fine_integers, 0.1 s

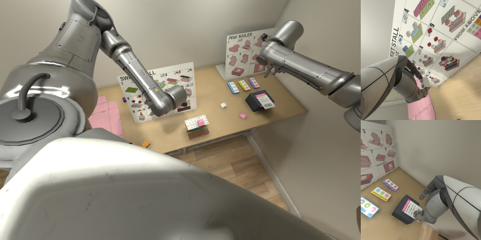R 784 -191 269, 0 0 -100, 67 -74 0, 21, tips 14 25 134, 17 77 136, 7 47 80, -11 43 71. L 383 321 163, -43 37 -83, -65 -76 0, 14, tips 15 -29 133, 18 -70 136, 7 -49 67, -11 -47 60. Base. Head 24 61. Camera 117 28 717, 44 20 -88, 41 -91 0
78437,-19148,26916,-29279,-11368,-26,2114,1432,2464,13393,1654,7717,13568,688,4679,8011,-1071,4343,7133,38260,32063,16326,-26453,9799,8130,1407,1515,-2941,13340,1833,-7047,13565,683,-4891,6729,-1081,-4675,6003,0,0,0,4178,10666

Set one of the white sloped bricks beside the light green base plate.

78460,-19185,26964,-29270,-11368,-46,2120,1399,2460,13389,1642,7679,13566,624,4665,8015,-1069,4343,7143,35895,28359,12955,-26222,10279,8171,48,3015,-5744,12340,2113,-4260,12506,680,-4897,6728,-1080,-4682,6005,-12,11,1,4165,10659
